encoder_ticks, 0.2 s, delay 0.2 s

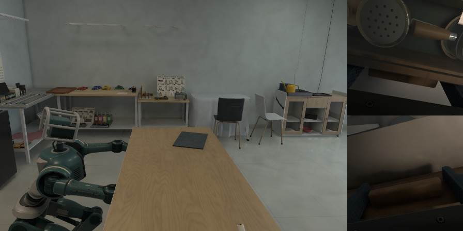R joints 81 17 -84 55 -97 86 -47, 599 -122 611, 0 4 -100, -100 9 0, 110. L joints 86 22 -93 40 -86 84 -78, 632 248 615, -1 -4 -100, -100 9 1, 110. Torso joints 101. Base. Camera 468 -1504 1577, 16 95 -25, 99 -16 2
2974,2237,1088,2670,949,3029,1514,110,3024,2301,992,2499,1064,3003,1160,110,101,0,0,2048

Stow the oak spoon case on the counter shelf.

2990,2235,1059,2674,927,3065,1525,110,3038,2309,959,2525,1023,3007,1184,110,101,0,0,2048
